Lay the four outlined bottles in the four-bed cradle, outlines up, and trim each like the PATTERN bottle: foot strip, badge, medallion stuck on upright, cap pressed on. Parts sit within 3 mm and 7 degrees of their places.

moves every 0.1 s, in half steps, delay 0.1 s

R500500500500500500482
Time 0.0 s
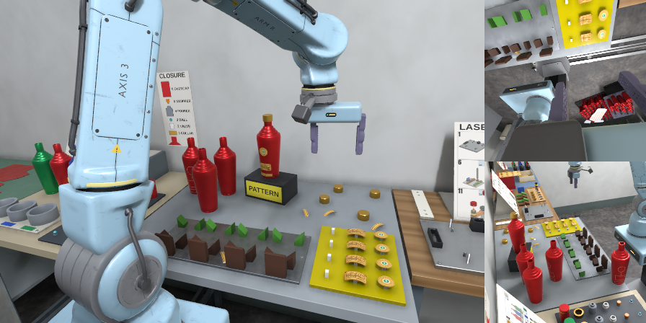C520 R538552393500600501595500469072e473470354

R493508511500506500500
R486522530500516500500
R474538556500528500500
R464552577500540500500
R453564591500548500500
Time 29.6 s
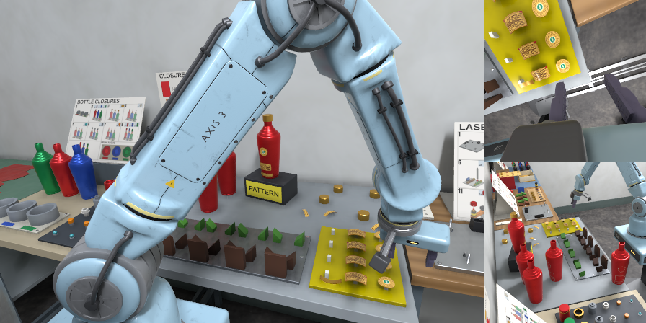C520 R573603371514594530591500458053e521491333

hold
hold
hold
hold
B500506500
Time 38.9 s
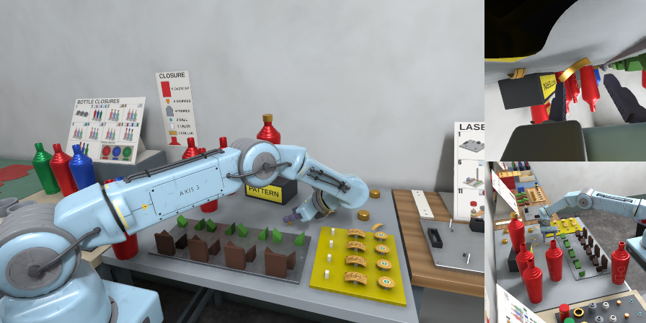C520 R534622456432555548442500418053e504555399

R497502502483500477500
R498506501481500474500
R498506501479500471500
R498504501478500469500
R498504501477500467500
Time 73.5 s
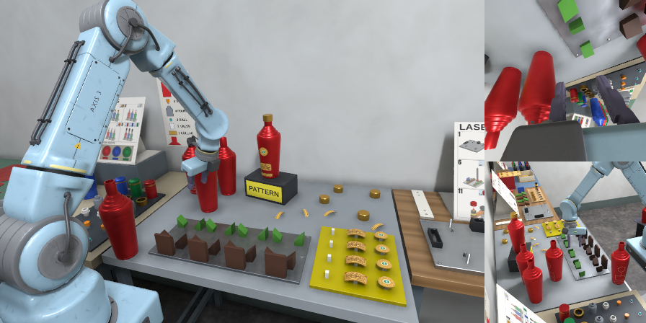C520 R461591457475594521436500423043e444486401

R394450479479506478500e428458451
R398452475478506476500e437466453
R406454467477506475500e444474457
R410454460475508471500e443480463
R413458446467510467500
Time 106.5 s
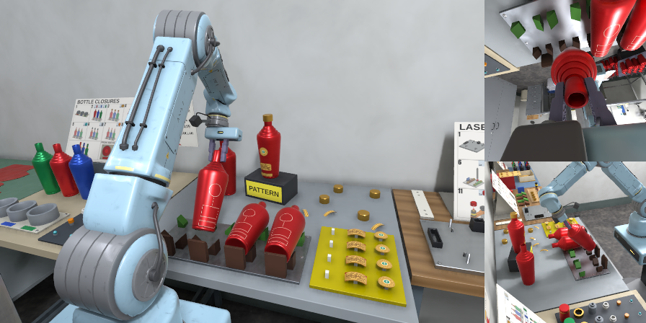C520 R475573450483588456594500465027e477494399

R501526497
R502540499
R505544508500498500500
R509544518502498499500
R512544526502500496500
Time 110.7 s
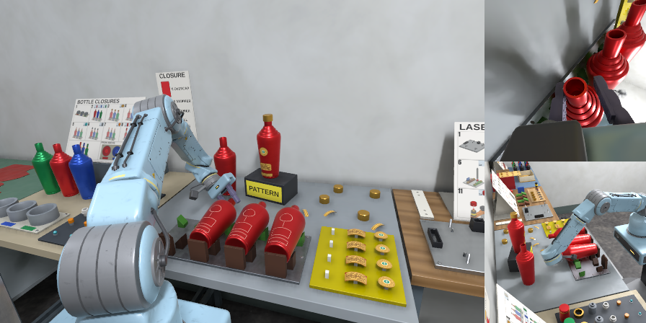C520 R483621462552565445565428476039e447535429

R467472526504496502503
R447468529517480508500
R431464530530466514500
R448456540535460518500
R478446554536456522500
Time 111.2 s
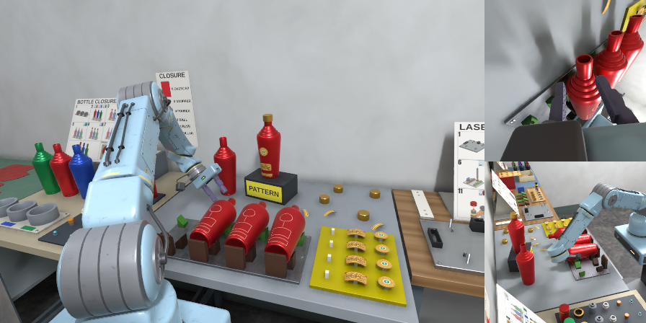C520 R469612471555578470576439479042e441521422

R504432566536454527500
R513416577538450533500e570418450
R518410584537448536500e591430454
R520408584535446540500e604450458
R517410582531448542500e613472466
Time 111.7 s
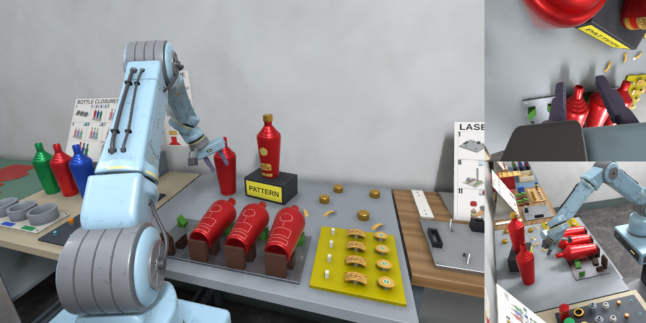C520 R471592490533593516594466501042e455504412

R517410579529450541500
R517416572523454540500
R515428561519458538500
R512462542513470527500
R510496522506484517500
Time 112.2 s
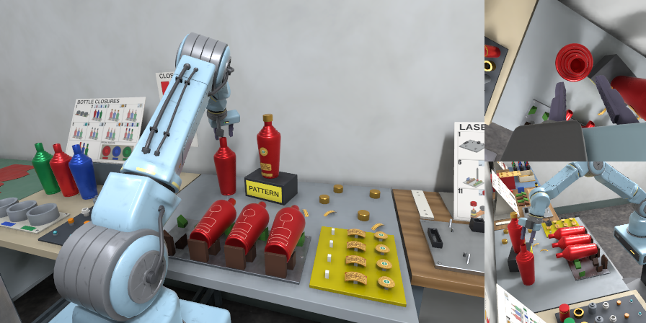C520 R475570509485590542592497539042e486507408

R502508511504492510500
R503504505
hold
hold
hold
hold
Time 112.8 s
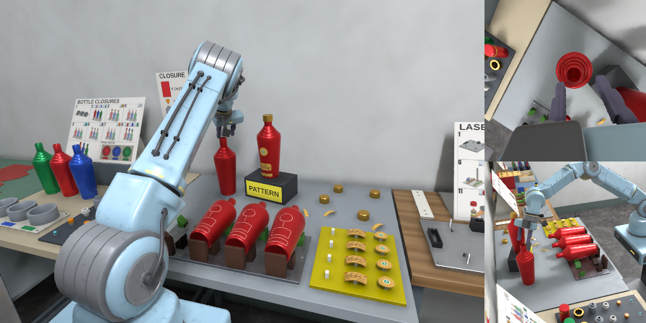C520 R475571510480588543591500542042e489509409

R494520509
R487538517
R483546522
R488538519500500500493
R497522514
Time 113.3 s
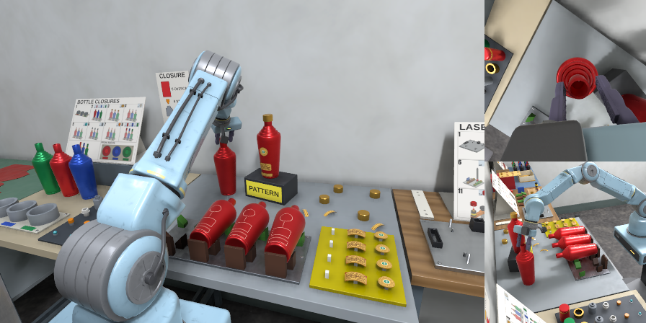C520 R473579514480588543591500542042e488514412

R504508507500500500461
hold
hold
hold
R500496500
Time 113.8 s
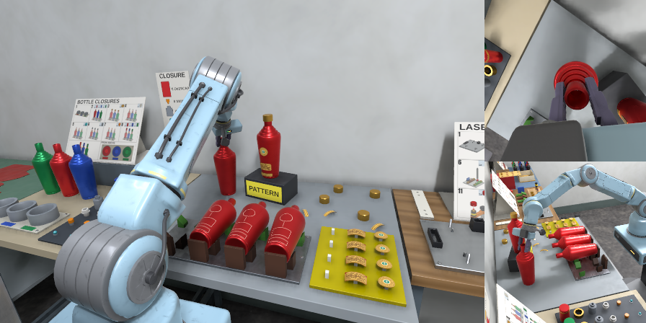C520 R473580515480588543591500542028e488516414

R498474501
R492450503500504500500
R470440509499512498500
R448448514495520496500
R442468492487528494500
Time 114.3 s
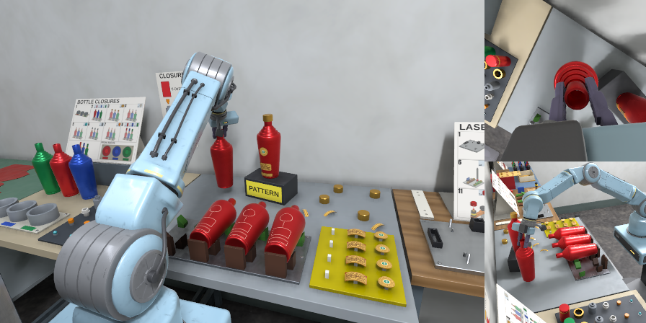C520 R467570517484590541594500535028e479513415

R452484455477534493500
R466494417467536493500
R473500394461538494500
R477502375456540497500
R480502368452540500500
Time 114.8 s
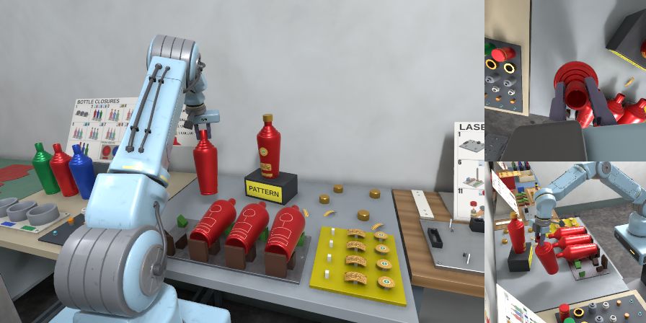C520 R458569494499599513600501500028e466501408

R477504367450540503500e490464466
R476504373454540506500e501470468
R483508395462532508500e503478475
R487514423472524508500e505486485
R494526457482514505500
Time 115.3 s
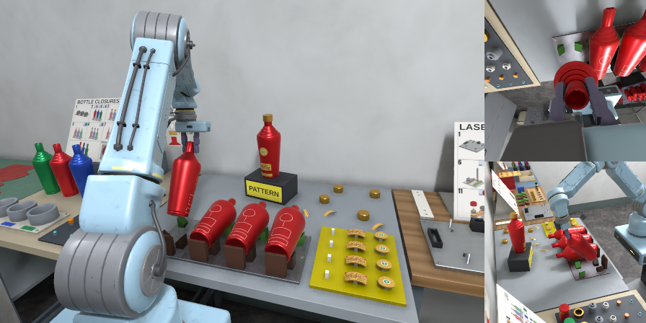C520 R453571466493598479595500469028e465493401

R498534482
R500524496
hold
R499496498
hold
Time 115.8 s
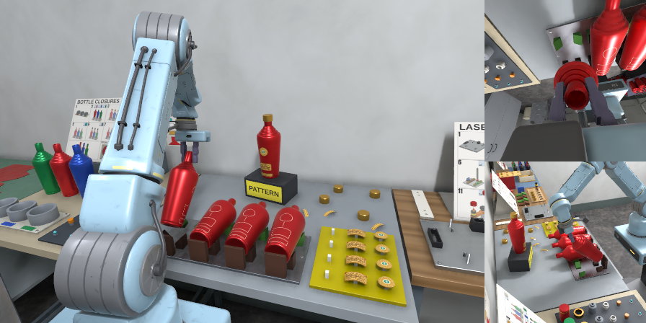C520 R452577462491596475594500465028e466494401

R499500498497500502500
R499518498
R500536500
R502546506496500500500
R505546511
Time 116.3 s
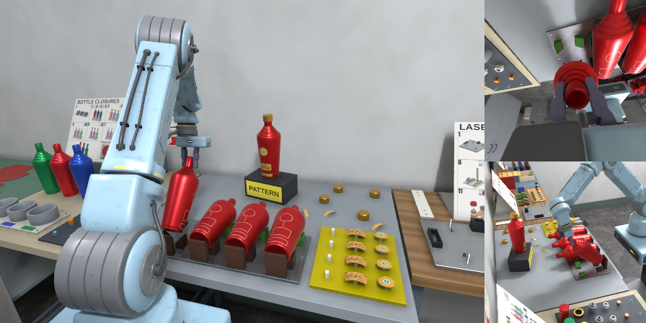C520 R452583463490596475594500465028e466495403

R508546521494500502500
R511554524
R508558523500500500500
R508556521499500498500
R507558519500500500500
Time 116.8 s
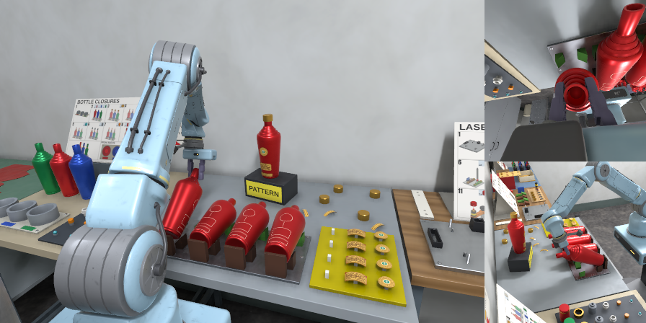C520 R454595469489595470594500465027e468506412

R507558515
R506558513502500499500
R505560511502500499500
R504558510502500499500
R505554504502500499500
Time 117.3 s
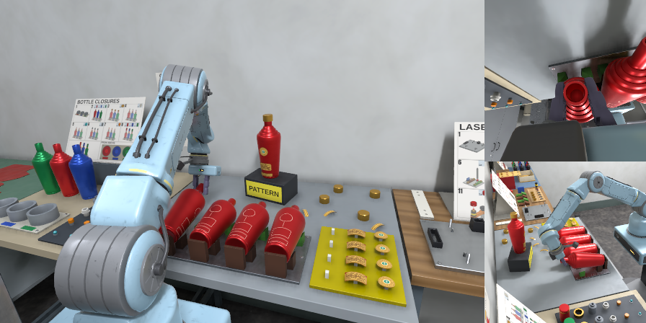C520 R455611472488593466594500465027e469518420

R501546497
R498536494503500501500
R500518496
R500506500
R500500500
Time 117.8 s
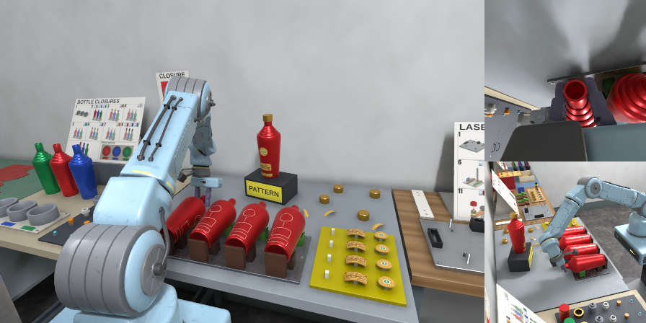C520 R455620472487593466594500465027e469524424

hold
R500500500501500494500
R503502501497500481500
R504504500494500464500
R506504498489498450500
R509504499486498440500
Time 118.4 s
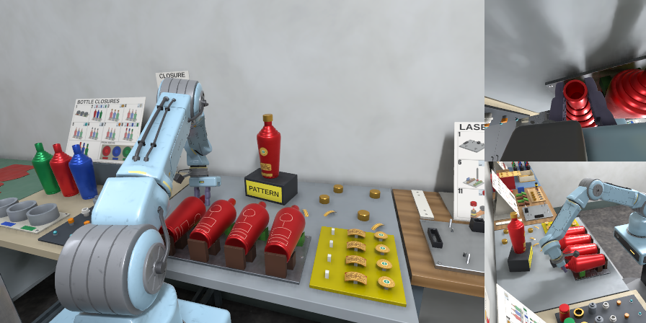C520 R456620472500593462593486466027e463525425

R511506498482500438500
R512504497481500436500
R512502497479500437500
R510500496477500441500
R507500496479500452500
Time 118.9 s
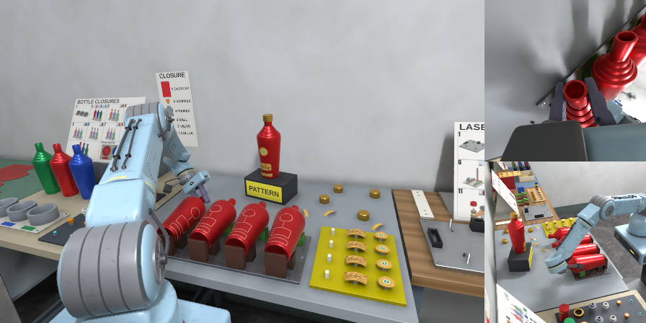C520 R459621471547570447570434474027e439540430

R505500497486500464512
R501502497494502480500
R499502498497502492500
hold
R500502500499500503500
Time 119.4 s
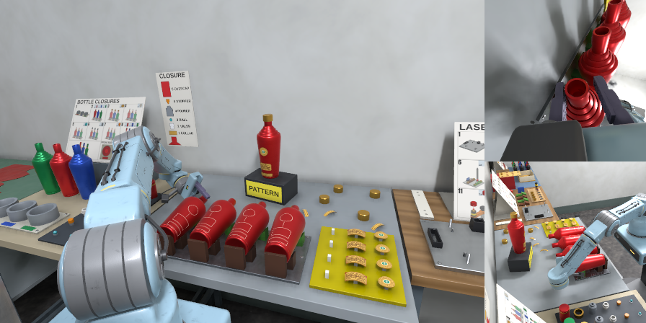C520 R460621470564549440549414482039e430554431

R497504502508498516500
R493506504518498531500
R489502505526498548500
R487500506529496557500
R487496506530496562500e591404480
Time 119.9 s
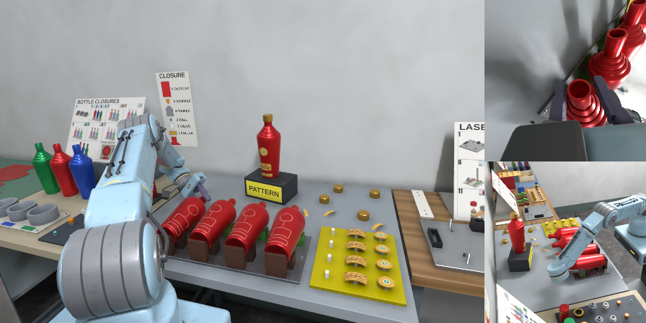C520 R458622471548572450570434473039e440537429

R487496506527498566500e604418477
R489492505526498567500e607434475
R489490505526498567500
R490490504523498566500
R492490503519496566500
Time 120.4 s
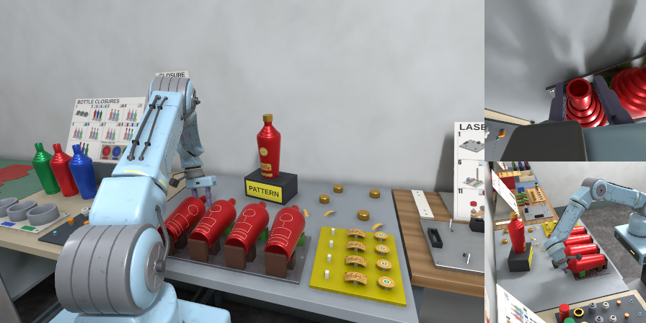C520 R455621472496596472593494465039e469521422

R494488502517496567500
R497488499516498563500
R497490499511498550500
R500494500506498536495
R503500501503500519500
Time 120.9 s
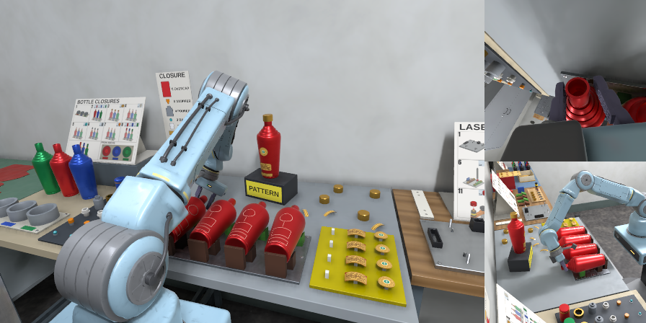C520 R453617473447583484583547470039e495527417

R506504498502500506463
R503504498
hold
hold
R502502499499500498500
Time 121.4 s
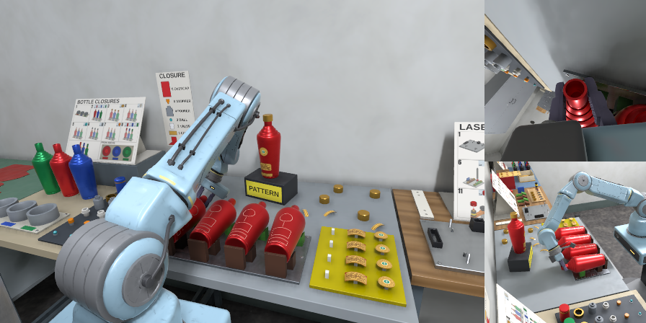C520 R454617472443580485580552471027e497528416

R503504498494500487500
R503508498492500472500
R503508498488500458500
R506510498485500450500
R508510497483500447500
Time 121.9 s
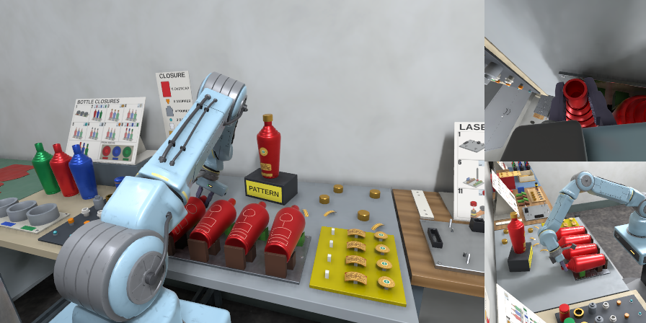C520 R454619472462590478590530467027e482523420

R508510497483500447500
R509508499481500448500
R508506497482500452500
R506504498484500460500
R503502498489500471500
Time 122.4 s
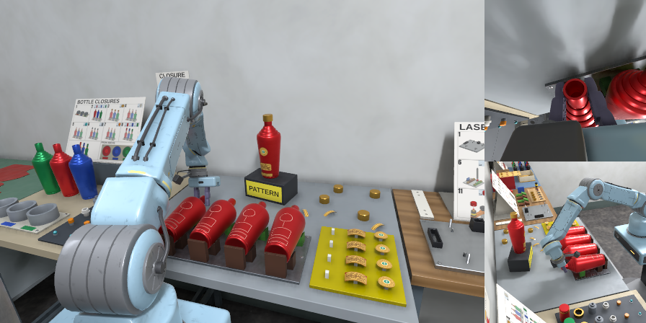C520 R456621472502593463593484466027e462525425

R502502499493500485500
hold
hold
R500500500500500500512
hold
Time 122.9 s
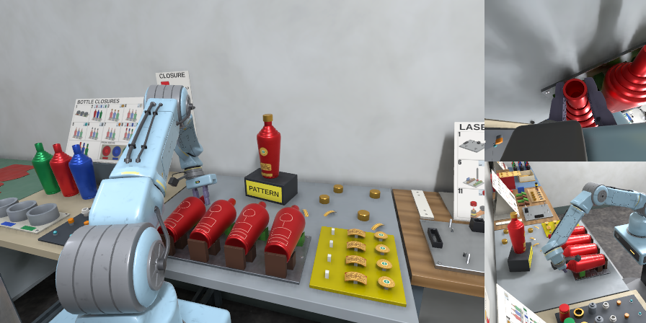C520 R457621471514590458590471467027e456528426

hold
hold
hold
R497498502
R493494507
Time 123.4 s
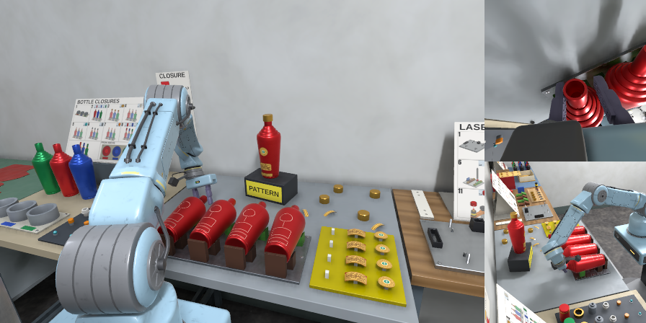C520 R456621472514590458590471467039e456528426

R491478515
R496462527500494500515
R508460550504478502500
R524466568508460505500
R548474550509450506500
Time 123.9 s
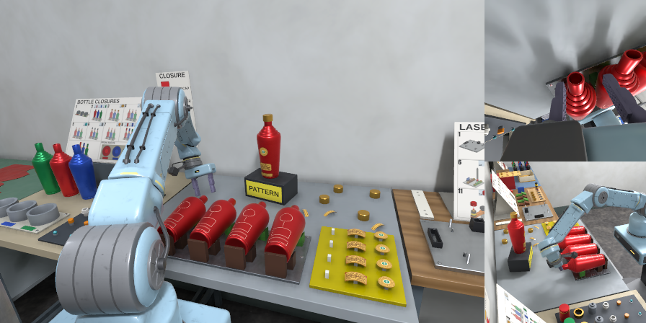C520 R457613480518591462593472477054e454529427

R570478517510444508500e546462483
R593478490511438510500
R607478475510436512500
R612474467509434513500
R614474463509432513500
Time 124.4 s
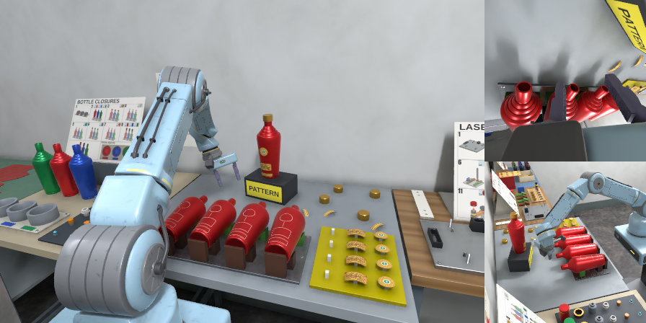C520 R480607481525595483594481530054e468518421

R617474461507432515500
R615474460502434515500
R611476462501434516500
R608476462501436516500e600490434
R606476461498438515500e595502437
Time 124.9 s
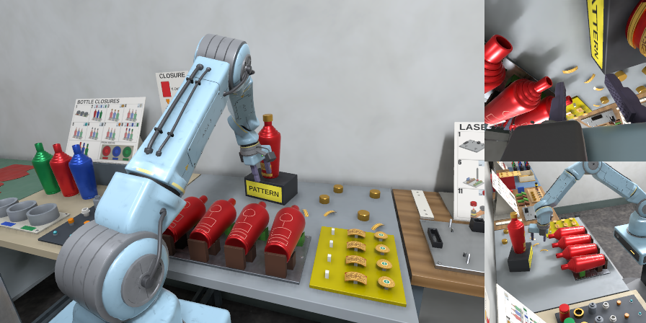C520 R511600471515599501559490580054e493506404

R602476463497440514500e587510442
R596478465494442513500e579520450
R593480464493444512500e570526458
R582484469494452509500
R559488477495464508500
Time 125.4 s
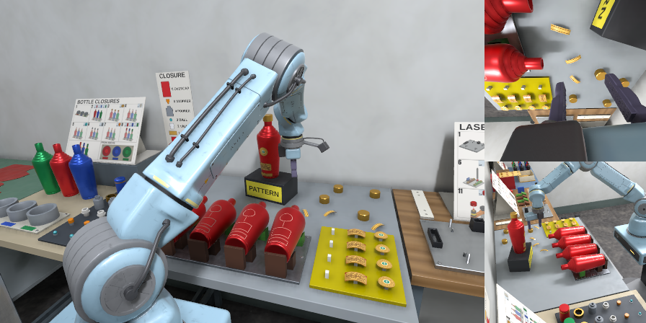C520 R540593460502600501505499600054e519510387

R535492487496476505500
R516496495
hold
hold
R500502500
R500508500e500508500
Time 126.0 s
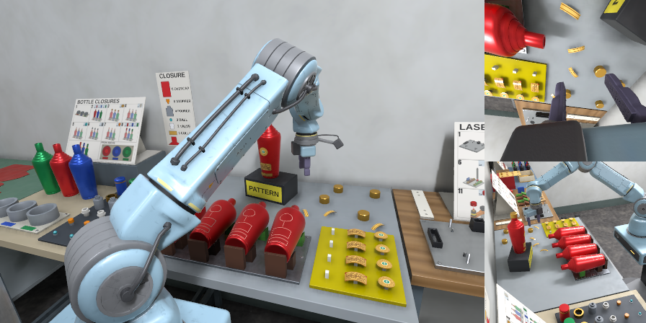C520 R545592458500600500494500600054e521512386

R500520500e502520499
R500534500e502532499
R500546500e501540502
R500550500e501544502
R500544500e500542500
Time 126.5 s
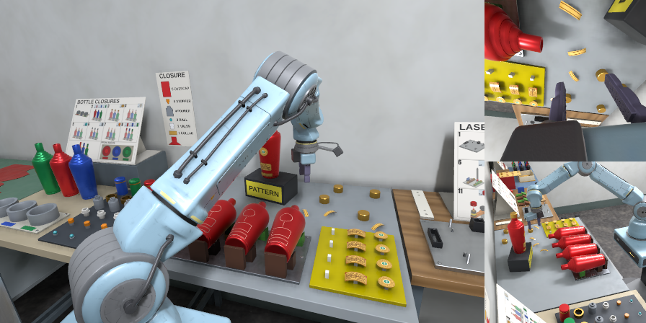C520 R545599458500600499494501600054e521518386

R500538500e499540498
R500540500e500540500
R500540500e500540500
R500542500e500540500
R498538501e500540500
